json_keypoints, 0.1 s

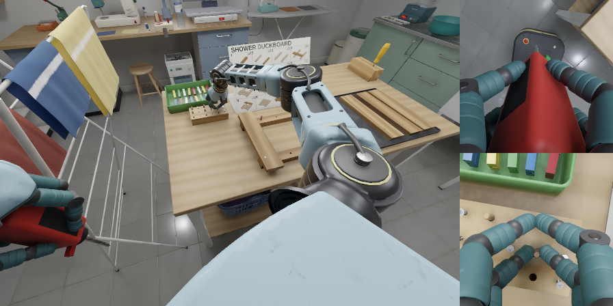R 644 -505 63, 45 -16 -88, -33 -94 0, 0, tips 19 -7 130, 19 6 130, -19 10 132, -19 -10 132. L 330 75 300, 0 0 -100, 20 -98 0, 16, tips 20 16 129, 19 -17 129, -19 -16 129, -19 18 130. Base. Head -46 52. Camera 107 -55 553, 43 -44 -78, -71 -70 0
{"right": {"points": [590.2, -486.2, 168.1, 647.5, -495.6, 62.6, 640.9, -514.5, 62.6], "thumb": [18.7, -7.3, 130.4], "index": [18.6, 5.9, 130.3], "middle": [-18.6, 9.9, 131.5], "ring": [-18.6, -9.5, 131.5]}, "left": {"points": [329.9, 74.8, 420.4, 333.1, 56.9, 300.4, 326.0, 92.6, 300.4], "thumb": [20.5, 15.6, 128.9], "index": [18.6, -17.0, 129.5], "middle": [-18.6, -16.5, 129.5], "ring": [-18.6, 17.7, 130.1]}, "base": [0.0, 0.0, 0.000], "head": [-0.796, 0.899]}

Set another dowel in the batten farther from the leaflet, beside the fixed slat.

{"right": {"points": [590.2, -486.5, 166.7, 647.6, -495.9, 61.3, 641.0, -514.8, 61.3], "thumb": [18.7, -6.5, 129.6], "index": [18.6, 2.8, 129.2], "middle": [-18.6, 3.5, 129.3], "ring": [-18.6, -3.0, 129.3]}, "left": {"points": [330.0, 74.8, 421.3, 331.7, 64.0, 301.3, 327.5, 85.2, 301.3], "thumb": [18.1, -14.6, 110.8], "index": [18.6, 27.0, 97.5], "middle": [-18.6, 28.5, 89.5], "ring": [-18.6, -27.3, 97.1]}, "base": [0.0, 0.1, 0.000]}
